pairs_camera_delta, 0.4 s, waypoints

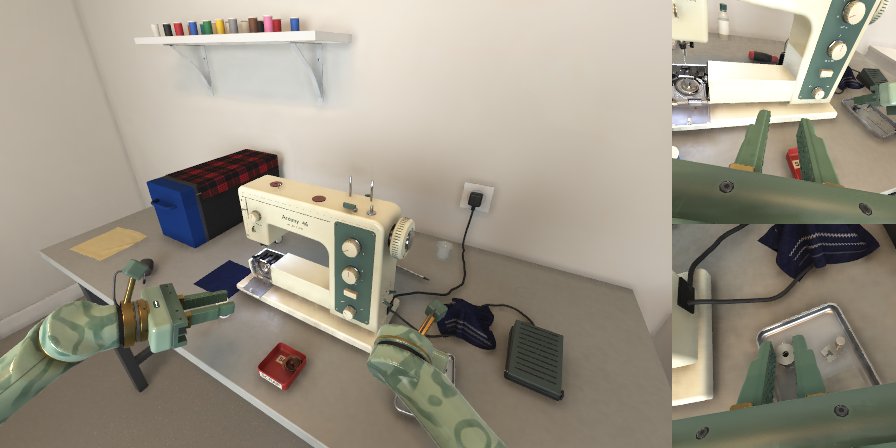R 162 251 590, 36 33 87, 86 25 -45, 18. L -204 142 548, 77 -5 63, 60 39 -70, 27. Base. Head 19 29. Camera 551, 0 -87 -49

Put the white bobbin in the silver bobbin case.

R: position x=+2 y=+4 z=+2 rotation rx=+0.2 ry=+0.0 rz=+0.0 grip=-2 | L: position x=+0 y=+0 z=+1 rotation rx=-0.3 ry=+0.1 rz=-0.3 | base forward=+0 left=+0 turn_left=+0.0
